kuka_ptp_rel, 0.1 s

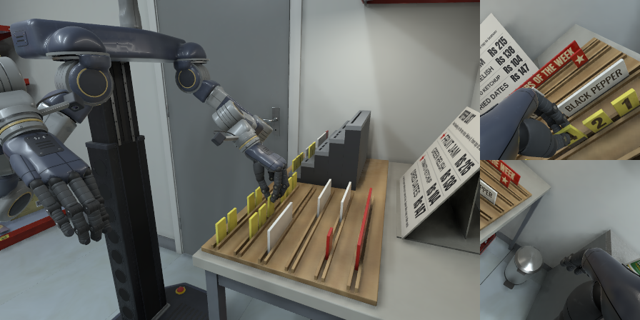R joints 105 45 -52 121 65 -101 -10, 320 -423 175, 0 0 -100, 100 0 0, 96, tips 15 -12 123, 21 106 124, 4 106 125, -13 107 122, -28 104 102. L joints 13 51 -78 100 12 -93 69, 477 -18 76, 7 0 -100, -100 1 -7, 1, tips 15 -39 125, 24 -55 126, 6 -56 125, -10 -40 62, -21 -40 56. Torso joints 616. Base. Camera 729 -638 378, -46 84 -29, 88 47 -3

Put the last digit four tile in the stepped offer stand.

R: PTP_REL {A1 -0.21, A2 0.40, A3 0.30, A4 0.01, A5 0.33, A6 -0.16, A7 0.33}
L: PTP_REL {A1 0.11, A2 1.86, A3 1.95, A4 1.54, A5 2.10, A6 -2.26, A7 -1.03}
L: GRIP(0.0)
L: SET_ring({ring_x 0.1, ring_y 0.1, ring_z -1.7})
L: SET_little({little_x -0.7, little_y 1.0, little_z -0.8})
SET_torso({t1 -1.9})
